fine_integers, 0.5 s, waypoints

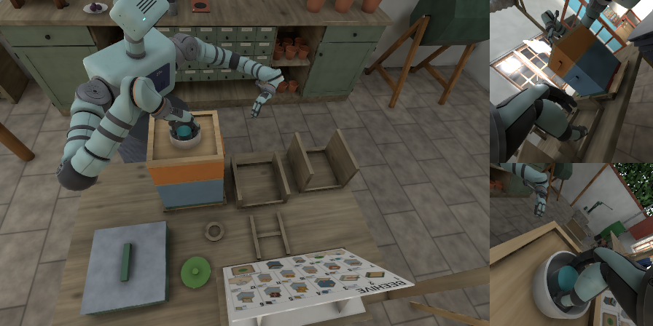R 440 -143 377, 0 -1 -100, 72 69 -1, 45, tips 13 8 104, 20 65 106, 6 65 106. L 487 262 175, 8 -47 -88, -14 87 -48, 37, tips 12 -14 104, 20 -64 105, 5 -64 105. Base. Camera 861 -499 985, -26 51 -82, 82 56 8
43951,-14304,37688,12277,28847,-131,4487,1328,797,10447,2031,6542,10553,567,6545,10558,48725,26203,17466,-2477,29934,-7640,3664,1249,-1446,10449,2029,-6371,10526,515,-6369,10526,0,0,0

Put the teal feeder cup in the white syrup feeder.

44003,-14218,41084,12281,28848,-145,5097,1326,616,10448,2033,7048,10551,570,7141,10558,48728,26223,17452,-2480,29943,-7626,3668,1255,-1454,10451,2023,-6314,10523,512,-6375,10522,-5,-5,0
